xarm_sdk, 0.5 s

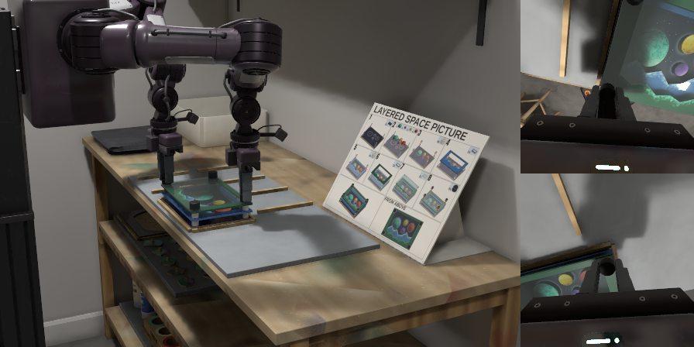R 428 -109 82, 0 0 -100, -19 -98 0, 24. L 301 108 83, 0 0 -100, 16 -99 0, 24. Base. Camera -223 -1583 609, 41 87 -28, 91 -42 0
right.set_servo_cartesian([428.2, -109.1, 81.6, 180.0, 0.1, -10.8])
right.set_gripper_position(182)
left.set_servo_cartesian([300.5, 108.0, 82.6, 180.0, -0.1, 9.0])
left.set_gripper_position(186)
base.move(0.0, 0.0, 0.0)

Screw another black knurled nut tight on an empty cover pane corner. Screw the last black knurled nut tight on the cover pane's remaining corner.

right.set_servo_cartesian([427.7, -107.9, 81.8, 179.9, 0.0, -74.0])
right.set_gripper_position(0)
left.set_servo_cartesian([301.3, 107.3, 83.0, 179.9, 0.1, -54.1])
left.set_gripper_position(0)
base.move(0.1, 0.0, 0.0)
